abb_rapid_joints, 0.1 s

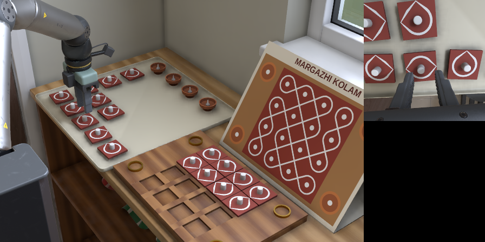R joints 26 43 -23 84 19 57 35, 488 -391 69, -1 0 -100, -100 -3 1, 31. Torso joints 458. Camera -678 102 851, 68 -48 -56, -58 -82 0
MoveAbsJ [25.8,43.4,-23.5,84.1,18.6,56.6,34.5], vmax, fine, tool0;
g_MoveTo 30.6;
Set_torso [458.5];

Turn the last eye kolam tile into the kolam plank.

MoveAbsJ [25.7,43.9,-23.2,83.6,18.9,56.3,34.7], vmax, fine, tool0;
